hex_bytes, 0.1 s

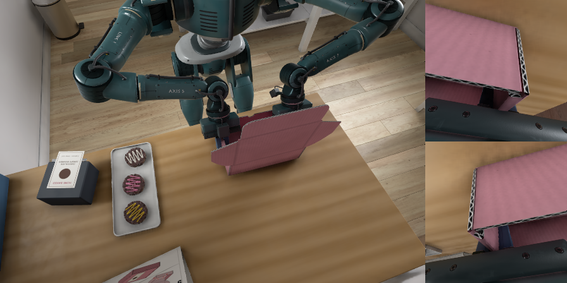R 31 693 356, 13 86 -50, 97 1 26, 9. L 254 700 414, 13 88 -46, 97 0 26, 10. Base. Camera 724, 0 87 50, 100 1 0

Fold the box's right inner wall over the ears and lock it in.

8197FF830800800800EE08047FA7FF7F7800804ED4800800800
